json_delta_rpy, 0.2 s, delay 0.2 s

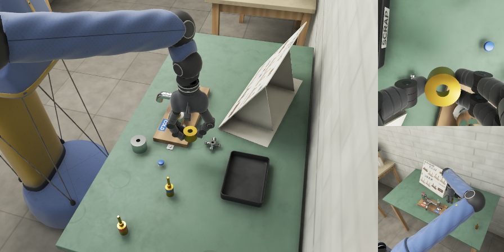R 816 -282 124, 0 1 -100, -100 -7 0, 33, tips 0 -28 176, 15 27 177, -15 27 178. Base. Camera 977 -978 894, -16 68 -72, 98 20 -3

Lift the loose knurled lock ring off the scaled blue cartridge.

{"arm": {"position": {"x": 12.0, "y": -17.2, "z": -30.0}, "rotation": {"roll": 0.1, "pitch": 0.0, "yaw": -18.1}, "grip": 0.12}}
